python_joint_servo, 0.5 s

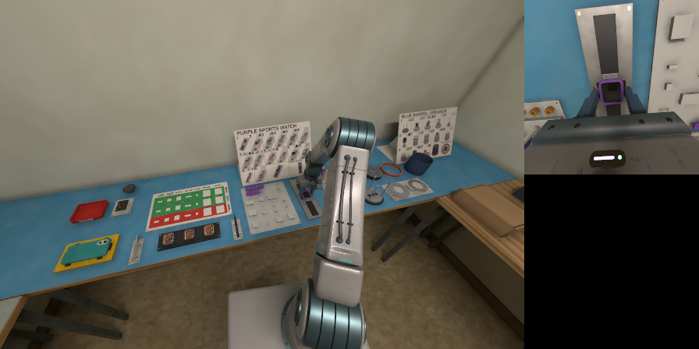R joints 22 51 7 93 -9 37 -17, 592 -164 32, 0 0 -100, -12 99 0, 48. Torso joints 580. Base. Camera 5 140 770, 71 -9 -70, -13 -99 0
arm.servo_j([0.386, 0.895, 0.123, 1.616, -0.155, 0.642, -0.301])
arm.gripper.move(0.048)
torso.move(0.580)
base.move(0.000, 0.000, 0.000)

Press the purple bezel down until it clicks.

arm.servo_j([0.386, 0.887, 0.124, 1.617, -0.154, 0.649, -0.302])
